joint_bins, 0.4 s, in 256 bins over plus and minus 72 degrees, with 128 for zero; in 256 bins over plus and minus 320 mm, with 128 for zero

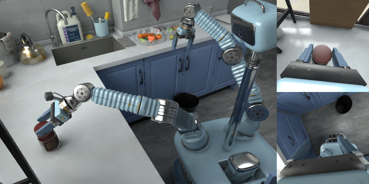R joints -56 42 -8 30 -10 112 -140, 414 120 162, 15 13 -98, 11 -99 -12, 94. L joints -22 -30 -70 64 -72 50 -146, 2 876 127, -6 86 -50, 100 8 0, 63. Torso joints 247. Camera -644 609 695, 79 -16 -60, -23 -97 -5

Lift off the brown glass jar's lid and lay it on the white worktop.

128 128 128 128 128 128 128 255 125 129 128 122 130 132 124 145 128
